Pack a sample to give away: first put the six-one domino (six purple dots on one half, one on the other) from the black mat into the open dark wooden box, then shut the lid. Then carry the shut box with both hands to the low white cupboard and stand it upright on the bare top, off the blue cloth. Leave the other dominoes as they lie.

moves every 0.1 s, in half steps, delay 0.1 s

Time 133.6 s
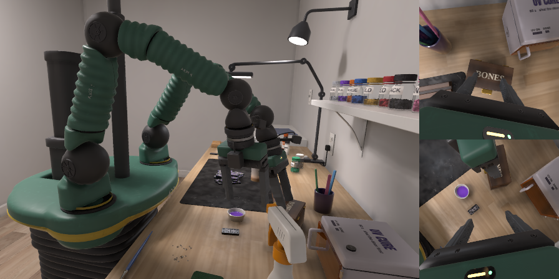C512 R529571394515598511583493445087e446473391 L562585419529594481445500417060e485483470

R517506507 L503478503502514501500
R520508510 L507478506504526499500
R526510509 L509486511508538500500
R528512512 L511494513508548500500
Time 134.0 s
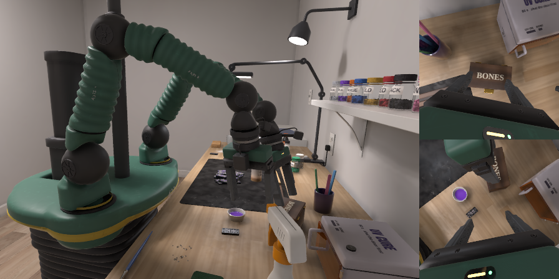C512 R533573395515598511583493445087e450474390 L563581420527594479434502425087e486482472

R530512512 L513500514510552501500
R530510512 L513500514511554499500
R528510510 L513502514511554499500
R528512512 L512500516509554498500
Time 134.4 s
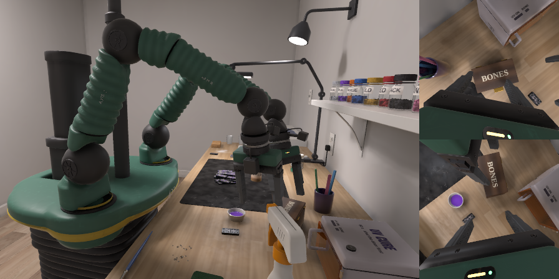C512 R539576398515598511583493445087e456476389 L566581422518596478411507455087e492485475

R528512510 L512500516508554500500e530522504
R528510510 L512502516510554501500e531524502
R528510512 L513502514511554499500
R528510512 L514502516511554499500
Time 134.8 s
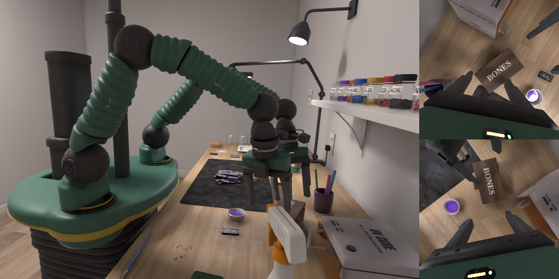C512 R546578400515598511583493445087e462479389 L569582426510597480401508493087e498489477

R528512510 L514500518511554499500
R530512510 L512500516511554499500
R528510510 L510500515511552499500
R525508509 L510500515509548498500
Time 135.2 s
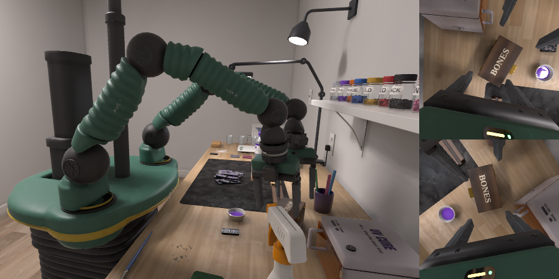C512 R552582402515598511583493445087e469483389 L572583429503599485406508533087e504495478

R516506509 L509500511506536500500
R511504505 L506500508504524499500
L501498504502512499500
hold
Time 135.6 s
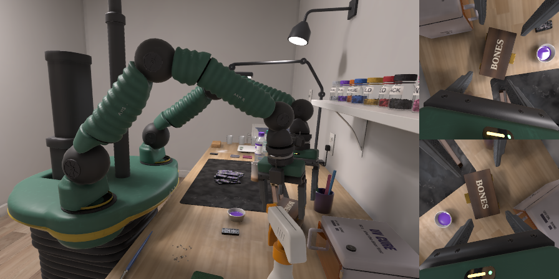C512 R556583403515598511583493445087e473486389 L574584431500599489416506554087e508499478

R498496501
hold
hold
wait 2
R496494501 L497496497
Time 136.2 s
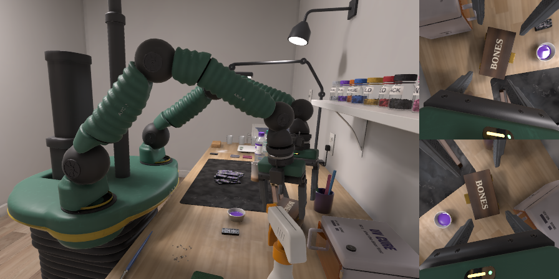C512 R556583403515598511583493445087e473486389 L574584431500599489417507555087e508499478

hold
hold
hold
R499508502499498502500 L495508503502498501500
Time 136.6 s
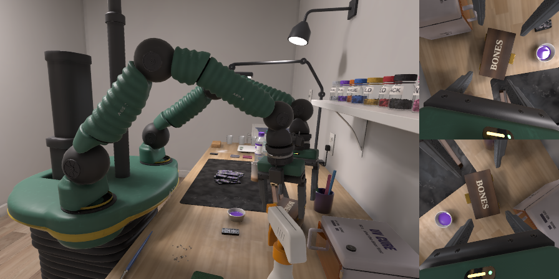C512 R556583403515598511583493445087e473486389 L574583431501599489416507555087e507499477

R499520504501496502500 L491520504501496502500
R500538506503496505500 L491538504503496505500
R502552509505496505500 L491550502503496505500
R504558509505498505500 L492556500503498505500
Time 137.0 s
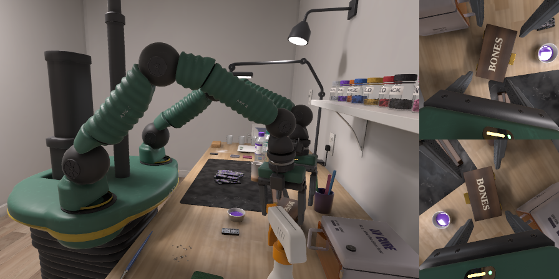C512 R556589404512598513585496447087e475488388 L573589431498600490415504553087e508500477

R502552509503500505500 L494554498503500505500
R500534506 L494536498503500503500
R499518504501500502500 L496516499
L496504499
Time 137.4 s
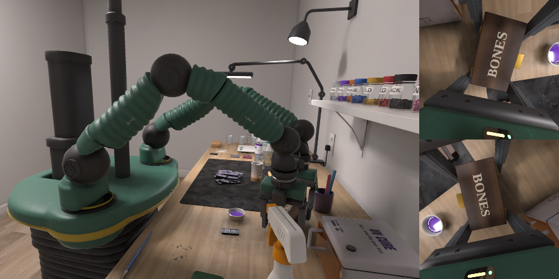C512 R557599406509599514585500448087e481494388 L572599431495600492415500552087e512505475

L498498499500500500500
hold
R498498501501500498460 L498496501500500500460
R498498501501500498460 L498498501500500500460
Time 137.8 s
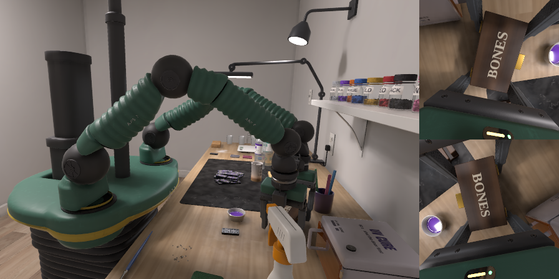C512 R557599406508599515585501448087e482494387 L572600431495600493415500552087e512505475

R498496499500500500460 L498496501500500500460
R498496499500500500460 L498496499500500500460
R500496500498500499490 L498498499500500500490
R498496499498500499490 L498496501500500500490
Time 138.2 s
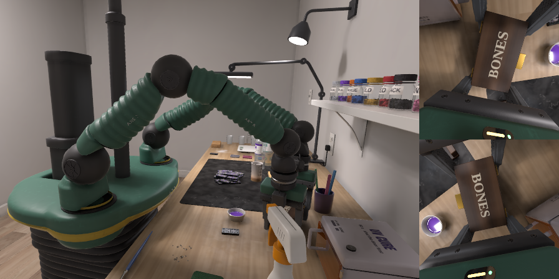C512 R557600406509598515585500448072e482494387 L572600431495600493415500552072e512505475

R498496499500500500490 L498496501500500500490
hold
hold
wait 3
R498488501 L498488501
